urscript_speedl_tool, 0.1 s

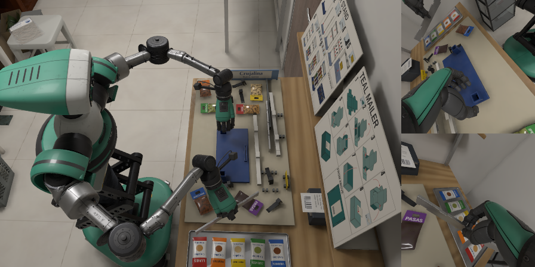R 11 1132 459, 1 100 -4, 54 -5 -84, 1, tips 15 39 124, 24 55 125, 6 55 125, -10 43 56, -22 42 51. L 0 1171 880, 0 97 25, 0 -25 97, 51, tips 15 -12 124, 21 -77 125, 4 -78 126, -12 -78 122, -27 -81 109. Base. Camera 2079, -6 82 57, 100 7 0

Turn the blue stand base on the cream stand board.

speedl(in_tool([0.067, 0.012, 0.072, 0.01, 0.01, 0.71]), a=5) # right
rq_move(255) # right
set_thumb([0.000, 0.000, 0.000]) # right
set_index([0.000, 0.000, 0.000]) # right
set_middle([0.000, 0.000, 0.000]) # right
set_ring([0.000, 0.000, 0.000]) # right
set_little([0.000, 0.000, 0.000]) # right
speedl(in_tool([-0.010, 0.013, 0.053, -0.07, -0.04, 0.11]), a=5) # left
rq_move(137) # left
set_thumb([0.000, 0.101, 0.010]) # left
set_index([0.000, -0.064, 0.010]) # left
set_middle([0.000, -0.011, 0.013]) # left
set_ring([0.000, 0.000, 0.000]) # left
set_little([0.000, -0.026, 0.000]) # left
set_base([0.000, 0.000, 0.00])
